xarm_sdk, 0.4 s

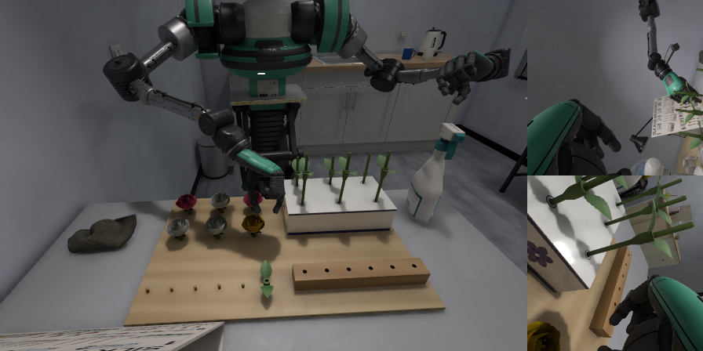R 538 -60 909, 49 -5 -87, 14 99 3, 14, tips 15 27 125, 16 67 125, 6 43 74, -10 40 66, -21 39 59. L 426 387 1109, 72 -52 -45, 25 81 -53, 10, tips 15 -29 124, 15 -65 125, 6 -43 74, -10 -40 66, -22 -39 59. Base. Camera 961 -97 1272, -84 6 -54, 9 100 -3
right.set_servo_cartesian([537.7, -60.3, 909.1, 178.3, 29.6, 171.1])
right.set_gripper_position(121)
right.move_thumb(15.2, 26.7, 124.7)
right.move_index(15.6, 67.5, 125.4)
right.move_middle(6.0, 43.2, 74.4)
right.move_ring(-10.0, 40.2, 66.2)
right.move_little(-21.1, 39.5, 59.3)
left.set_servo_cartesian([425.9, 386.6, 1108.5, -130.4, 45.7, -156.9])
left.set_gripper_position(91)
left.move_thumb(14.7, -28.8, 123.9)
left.move_index(14.9, -65.0, 125.4)
left.move_middle(6.5, -43.2, 73.9)
left.move_ring(-9.8, -40.0, 65.9)
left.move_little(-21.5, -39.4, 59.3)
base.move(0.0, 0.0, 0.0)

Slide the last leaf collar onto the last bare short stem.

right.set_servo_cartesian([619.5, -74.6, 863.0, 179.3, 31.8, 171.0])
right.set_gripper_position(119)
right.move_thumb(15.3, 26.7, 124.8)
right.move_index(15.4, 66.8, 125.4)
right.move_middle(5.7, 43.5, 74.6)
right.move_ring(-10.0, 40.4, 66.0)
right.move_little(-21.7, 39.6, 58.9)
left.set_servo_cartesian([426.2, 386.7, 1108.2, -130.3, 45.6, -156.9])
left.set_gripper_position(85)
left.move_thumb(14.7, -29.0, 123.9)
left.move_index(14.6, -65.2, 125.3)
left.move_middle(6.4, -43.3, 74.1)
left.move_ring(-9.8, -40.0, 66.0)
left.move_little(-20.9, -39.7, 58.4)
